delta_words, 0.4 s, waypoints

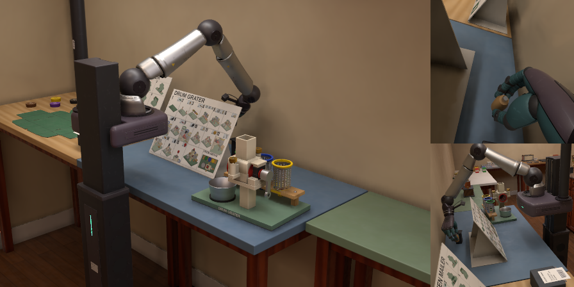R 41 795 2459, -24 97 -11, -41 0 91, 18, tips 15 30 124, 24 62 125, 6 64 125, -10 41 57, -22 41 51. Base. Camera 1759, 0 32 95, 100 0 0

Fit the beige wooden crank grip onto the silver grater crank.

R up 94 near 3 tipaway 0 close 14t502517495i498490497m500492497r500501499l500500500 B500500500
